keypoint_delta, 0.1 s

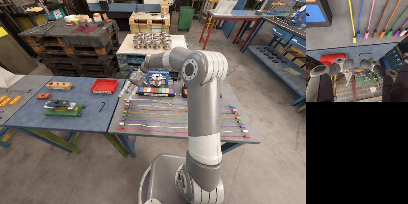R -193 557 575, -65 76 -9, -7 -17 -98, 16, tips 0 -20 158, 30 124 157, 0 19 160, -30 125 157. Base. Camera 676, 0 77 63, 100 0 0

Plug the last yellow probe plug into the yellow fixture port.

R482540504500499506499498497t500500500i500500500m500500500r500499501 B500500500
